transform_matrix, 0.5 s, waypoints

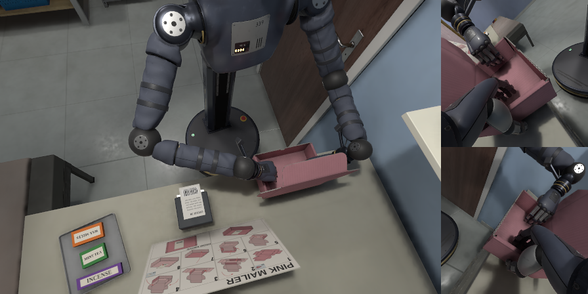R 460 -47 855, 0 -1 -100, 12 99 -1, 28, tips 16 26 124, 21 68 125, 4 69 124, -13 68 122, -28 71 109. L 509 153 838, 2 2 -100, 18 98 3, 68, tips 15 -5 124, 21 -88 125, 4 -87 125, -13 -83 122, -28 -85 109. Base. Camera 634 -320 1739, -35 17 -92, 36 93 4
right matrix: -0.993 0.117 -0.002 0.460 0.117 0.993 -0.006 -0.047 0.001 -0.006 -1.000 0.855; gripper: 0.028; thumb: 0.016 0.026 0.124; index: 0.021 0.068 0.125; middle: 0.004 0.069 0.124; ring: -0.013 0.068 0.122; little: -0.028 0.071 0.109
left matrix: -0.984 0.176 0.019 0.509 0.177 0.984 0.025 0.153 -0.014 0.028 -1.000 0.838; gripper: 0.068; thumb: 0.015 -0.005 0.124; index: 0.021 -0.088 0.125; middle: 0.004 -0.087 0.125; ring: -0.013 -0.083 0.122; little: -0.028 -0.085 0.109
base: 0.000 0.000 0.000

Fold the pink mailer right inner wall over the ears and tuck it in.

right matrix: -0.996 0.087 -0.003 0.462 0.087 0.996 0.002 -0.047 0.004 0.002 -1.000 0.853; gripper: 0.006; thumb: 0.017 0.051 0.116; index: 0.020 0.057 0.121; middle: 0.004 0.062 0.123; ring: -0.013 0.065 0.122; little: -0.028 0.067 0.109
left matrix: -0.984 0.178 0.015 0.507 0.179 0.981 0.073 0.157 -0.002 0.074 -0.997 0.821; gripper: 0.067; thumb: 0.015 -0.006 0.125; index: 0.021 -0.088 0.126; middle: 0.004 -0.086 0.125
